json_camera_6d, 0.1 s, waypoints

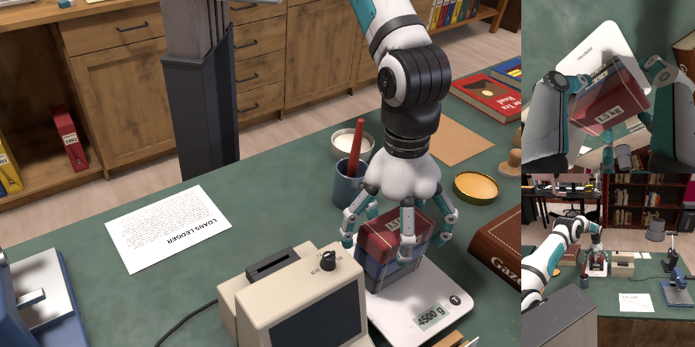R 213 89 667, 9 83 55, 50 44 -75, 98, tips 0 -51 147, 76 -25 147, 35 48 146, -35 48 147, -76 -25 146. Camera 629, -1 -76 -65
{"arm": {"position": [0.213, 0.089, 0.667], "rotation": [0.861, -0.338, 0.379, 0.501, 0.438, -0.746], "gripper": 0.098, "thumb": [0.000, -0.051, 0.147], "index": [0.076, -0.025, 0.147], "middle": [0.035, 0.048, 0.146], "ring": [-0.035, 0.048, 0.147], "little": [-0.076, -0.025, 0.146]}}

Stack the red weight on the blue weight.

{"arm": {"position": [0.213, 0.088, 0.667], "rotation": [0.857, -0.349, 0.379, 0.506, 0.431, -0.747], "gripper": 0.099, "thumb": [0.000, -0.057, 0.147], "index": [0.068, -0.022, 0.147], "middle": [0.035, 0.049, 0.147], "ring": [-0.035, 0.049, 0.147], "little": [-0.068, -0.022, 0.146]}}
